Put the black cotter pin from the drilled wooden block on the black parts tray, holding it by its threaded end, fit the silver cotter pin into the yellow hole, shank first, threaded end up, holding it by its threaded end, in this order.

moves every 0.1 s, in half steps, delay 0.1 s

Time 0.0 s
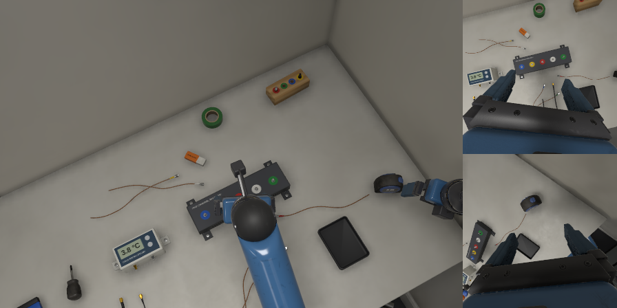C566 R598784342487595528593521469094e627746251 L491766337487588545599510508094e524744241

hold
B502503506
B506510521
B511519538
B515525549
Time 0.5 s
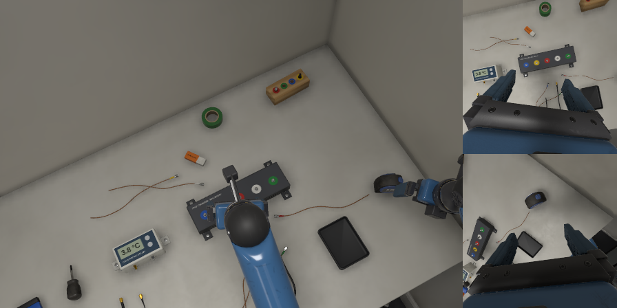C566 R591784343485595527594522473094e625746252 L484765333485588544599511512094e521744239

B516527552
B513524546
B509516532
hold
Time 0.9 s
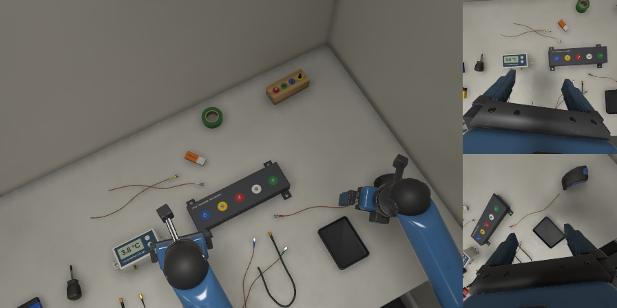C566 R559784339483595525597520487094e608746255 L454766313480589542596509526094e508744227

hold
hold
hold
hold
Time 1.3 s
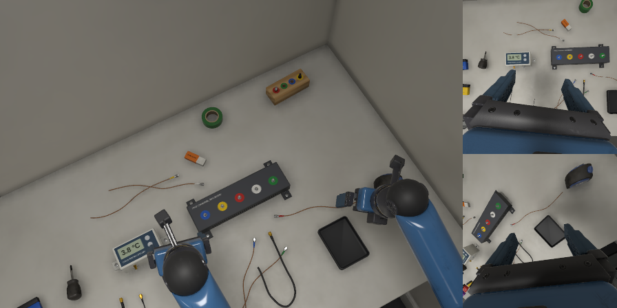C566 R561784339482595525597522488094e606746255 L457765313478588541596511527094e506744225

hold
hold
hold
hold
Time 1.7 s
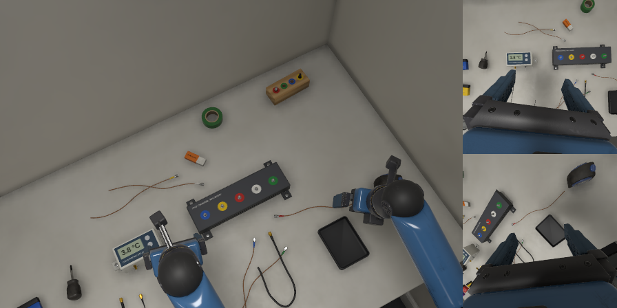C566 R558784339482595525597521488094e606746255 L454766312479588542596510527094e506744225

hold
R495498516503500500500 L498494506503500502500
R483494532507500498500 L489488512509500504500
R471490551511500496500 L481480521514500508500
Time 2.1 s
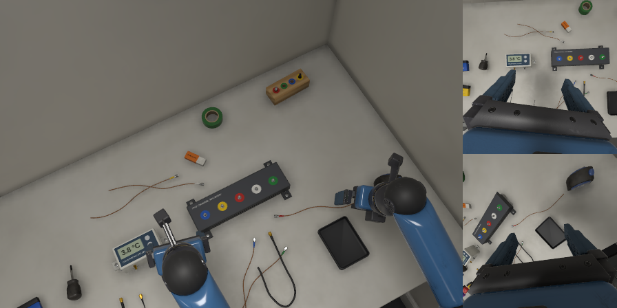C566 R559783341482595526597521488094e606746256 L455764313477587543596511527094e506744225

R467488570515498494500 L478472529519498512500
R467486586518498493500 L479464537525498514500
R467486596520498493500 L479460541526500515500
R467484600522498494500 L478460539526500515500
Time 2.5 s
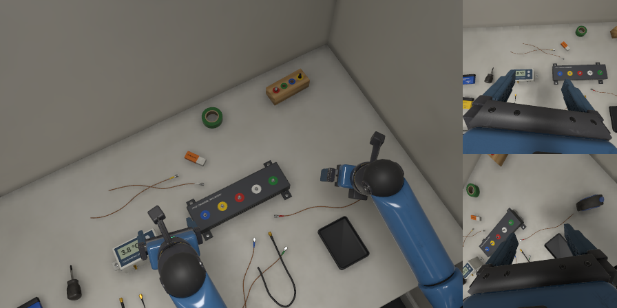C566 R551781358487592537598518492094e600749268 L450758320470577556594515530094e506744225

R467482600522498494500 L479464534525500514500
R469482600520500493500 L482472527519498512500
R472482599520500493495 L484476521516498509500
R474482601522498494500 L491482516511500506500
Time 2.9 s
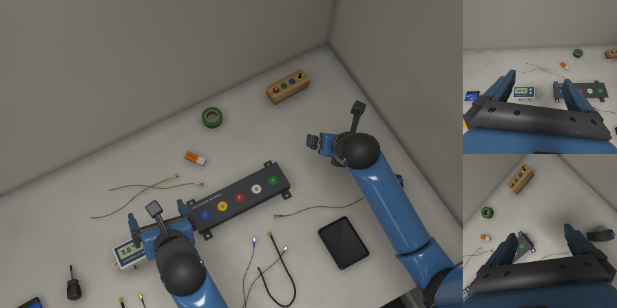C566 R544777381491586551599513495094e591750283 L446751327462564567592519534094e506744225

R478484601522498494487 L496488509506500505500
R481484604520498493500 L499494504
R483482602520498493480 L500498500502500501500
R485482602520500493500
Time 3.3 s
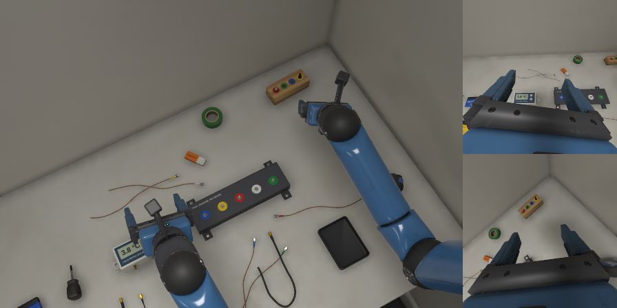C566 R539774404494577563600509498075e583747297 L445749329461560570592520535094e506744225

R487482603520500493493
R488482602519498495500 L500500500
R490484596519498495495
R494486584518498496500
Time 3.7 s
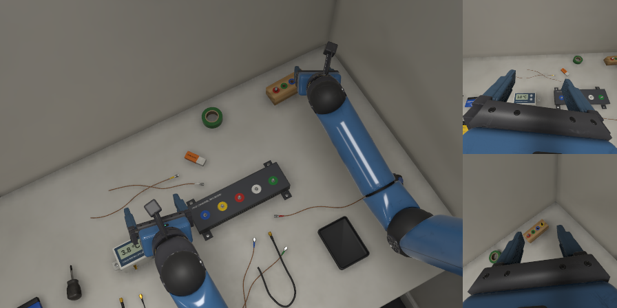C566 R536770426498567574600504500062e576742312 L445749329461559570592520535094e506744225

R497488570515498496500
R499490554511500496500
R499494537507500498500
R501496518
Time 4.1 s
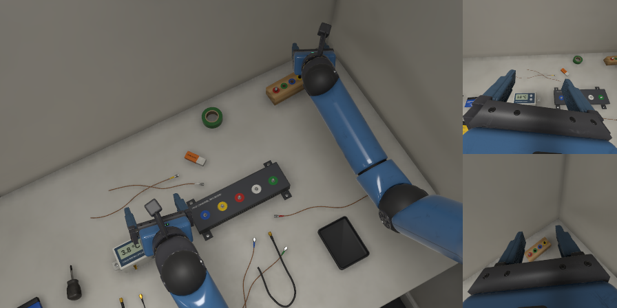C566 R535768441499560580600500501062e572736322 L445749329461559570592520535094e506744225

R502498504503500500497
R501500498502500501497
hold
R500500500500500500500
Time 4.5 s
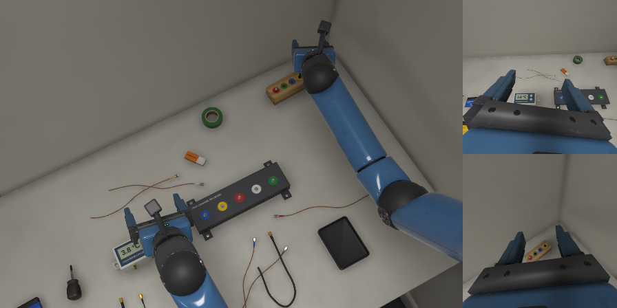C566 R535767442499559581600501501060e571736323 L445749329461559570592520535094e506744225

R500500500
hold
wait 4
R498498499 L500498497
hold
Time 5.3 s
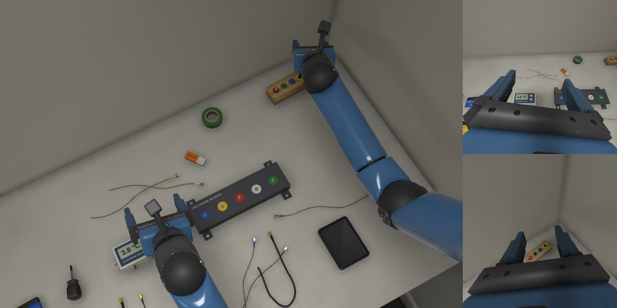C566 R535768442499559581600500501059e571735323 L445749329461559570592520535094e506744225

hold
L500500500
hold
R501502498 L500502500
R501512498e500512500 L500512500e500512500
R500526500e500526500 L500524500e500526500
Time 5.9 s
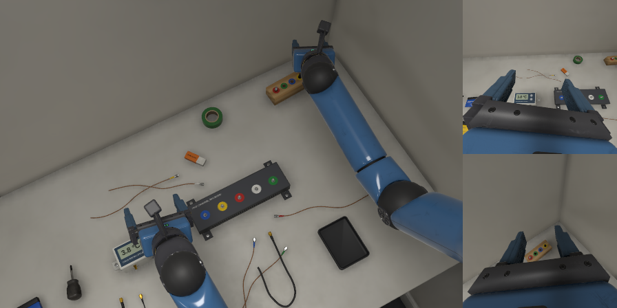C566 R535768442499559581600500501059e571736323 L445749329461559570592520535094e506744225

R500536500e500536500 L500536500e500538500
R500544500e500540500 L500544500e501542498
R500552500e500542500 L500552500e502542497
R500546500e500540500 L500546500e501542498
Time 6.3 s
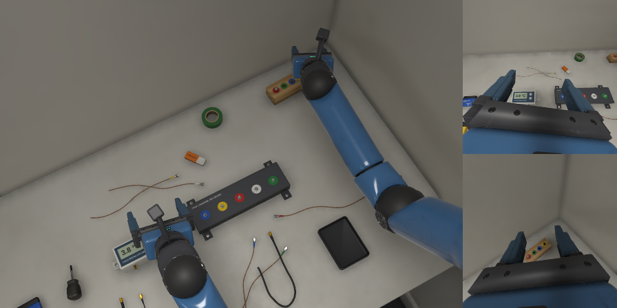C566 R535776442499559581600500501059e571743323 L445757329461560570592520535094e506752225

R500538500e500540500 L501538498e500540500
R500536500e500540500 L501536498e500540500
R501538498e500540500 L500538500e500540500
R501538498e500540500 L500540500e500540500
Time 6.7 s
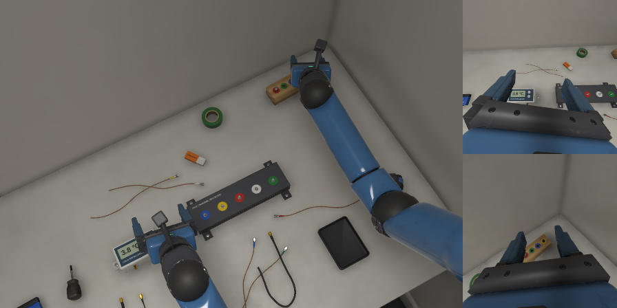C566 R535786442499559581600500501059e571752323 L445767329461560570592520535094e507761224

R500538500e500540500 L500538500e500540500
R500538500e500540500 L500538500e499540502
R500538500e500540500 L500536500e499540502
R500540500e500540500 L500540500e500540500
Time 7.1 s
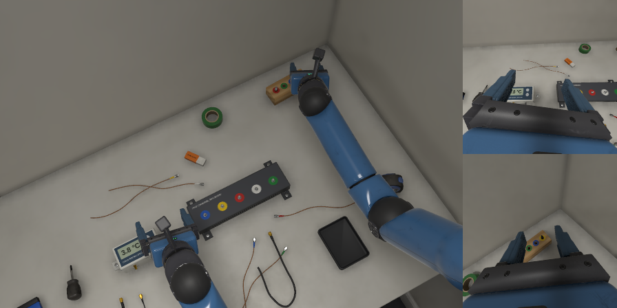C566 R535794442499559581600500501059e571761323 L445776329461559570592520535094e506770224

R500540500e500540500 L500540500e500540500
R500536500e500540500 L501536498e500540500
R501528498e500540500 L501528498e498538503
R501514498e500528500 L500516500e498526503
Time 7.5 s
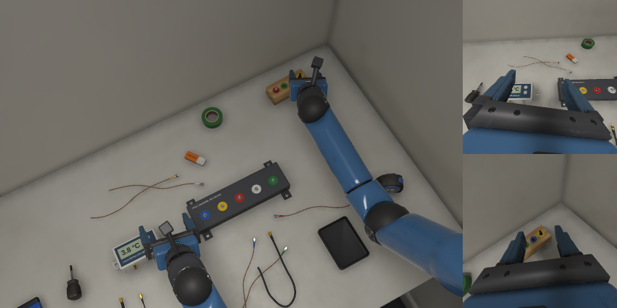C566 R535803442499559581600500501059e571770323 L445784329461559570592520535094e506779224

hold
hold
hold
R500502500
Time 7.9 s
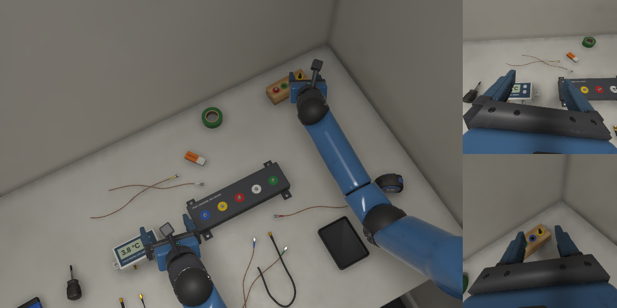C566 R535805442499559581600500501059e571773323 L444786329461559570592520535094e506782225

hold
R499504504500500500471
R498510516
R498516529
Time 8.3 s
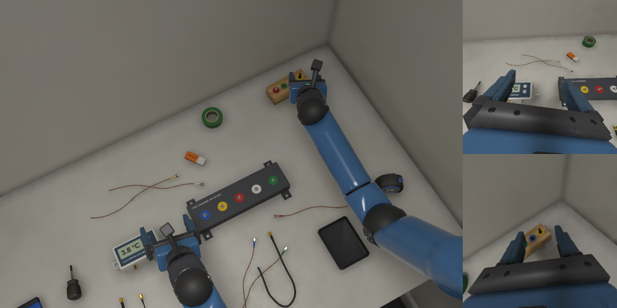C566 R535806443499559581600500501059e571773324 L444786329461559570592520535094e506782225

R497522538
R498526536
R498524526
R498522516
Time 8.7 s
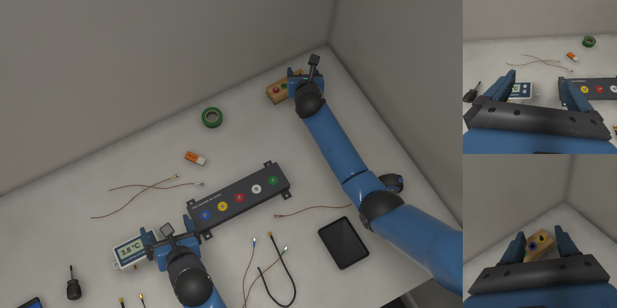C566 R534810450499559581600500501059e569768331 L445786329461559570592520535094e506782225

R498518509
R499514504
hold
hold
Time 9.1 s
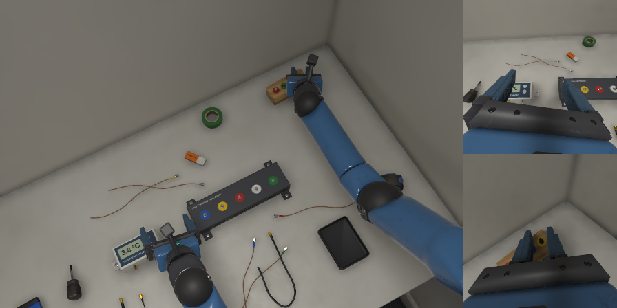C566 R534815453499559581600500501030e568764334 L445786329461559570592520535094e506782225

hold
R501500498500498500470
hold
hold
hold
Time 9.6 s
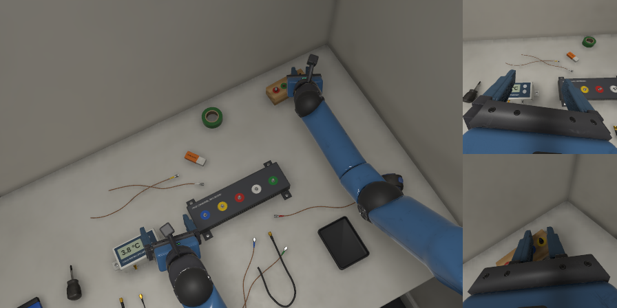C566 R534815453498559581600500502030e568765334 L445786329461559570592520535094e506782225

hold
hold
hold
hold
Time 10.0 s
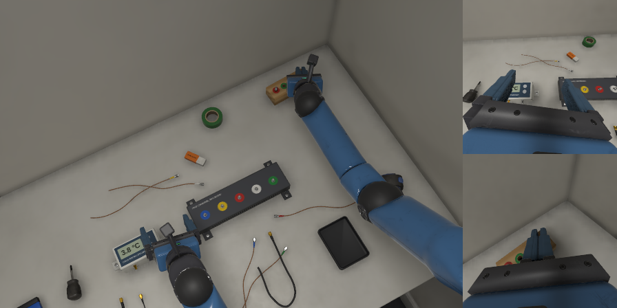C566 R534815453498559581600500502005e568765334 L444786329461559570592520535094e506782225

R500494500
R500486500
R500474500
R500460500
R501446496
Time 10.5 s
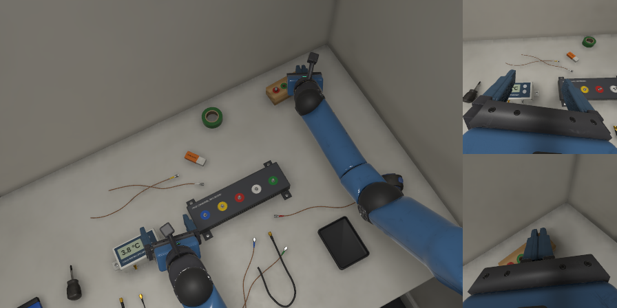C566 R534812453498559581600500502005e568765334 L444786329461559570592520535094e506782225

R502434487
R506440469
R511458443
R515478418501498498500
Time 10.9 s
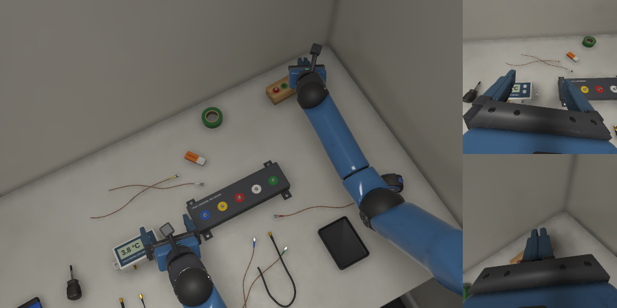C566 R534799450498559581600500502005e570769330 L444786329461559570592520535094e506782225

R518492403501496498500
R520502397500496500500
R519504396500496500500
R519504396
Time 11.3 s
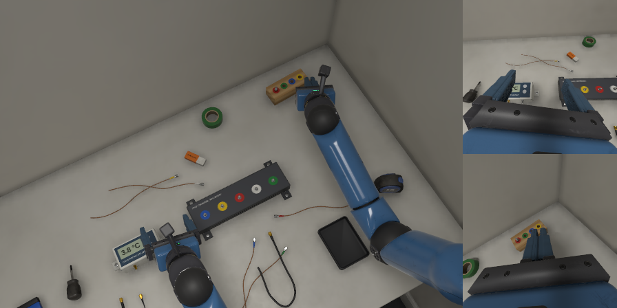C566 R538796429496558581600500504005e576780312 L444786329461559570592520535094e506782225

R520506397500498500500
R520506397500496500500
R520504397500496500500
R519504396498496499500
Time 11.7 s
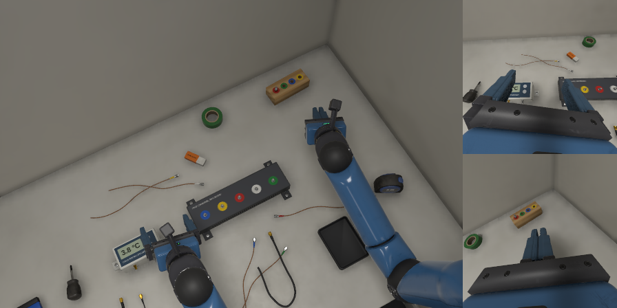C566 R542797406494558581600500507005e585786293 L444786329461559570592520535094e506782225

R519504396
R520504397500498500500
R520504397500496500500
R519506396500496500500
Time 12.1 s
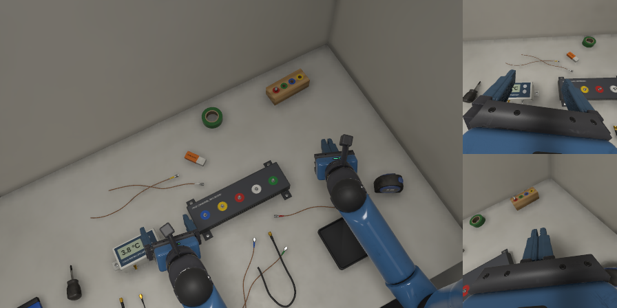C566 R546797383492559581600500510005e597787275 L444786329461559570592520535094e506782225

R519504396500496500500
R519504396500496500500
R519506396
R519510399500496500500
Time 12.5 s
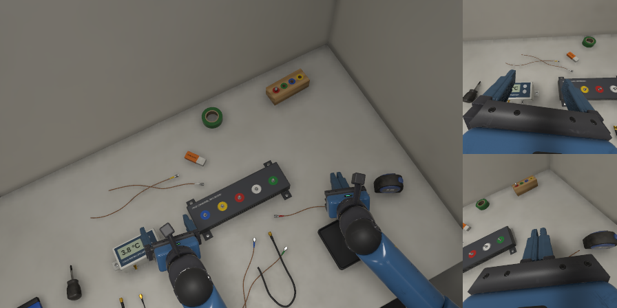C566 R550798359490558580599500513005e614783261 L444786329461559570592520535094e506782225

R518518403
R515532418500496500500
R510546447
R505552471
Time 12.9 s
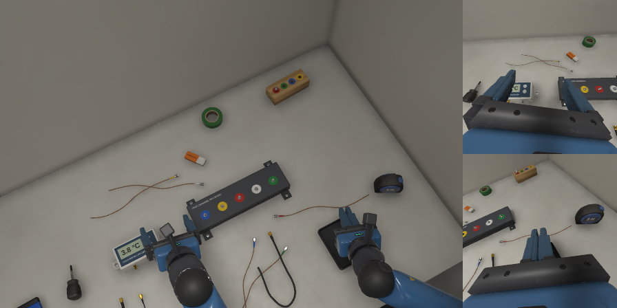C566 R554802339487558580599500516005e636775264 L445786329461559570592520535094e506782225

R501544486
R501528496
R501514498
hold
